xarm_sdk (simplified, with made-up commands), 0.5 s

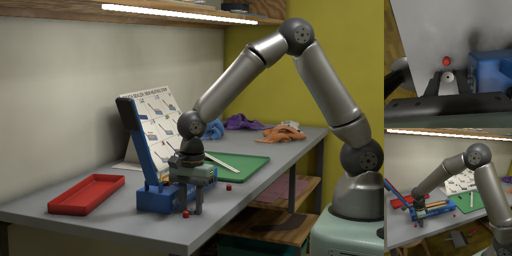R 432 274 14, 0 0 -100, 100 0 0, 33. Camera -116 1472 452, 41 -90 -17, -91 -42 1
arm.set_servo_cartesian([432.2, 273.9, 13.7, 179.9, 0.0, 90.1])
arm.set_gripper_position(255)

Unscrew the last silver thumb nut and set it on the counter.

arm.set_servo_cartesian([433.3, 271.6, 39.7, 179.9, 0.0, 88.0])
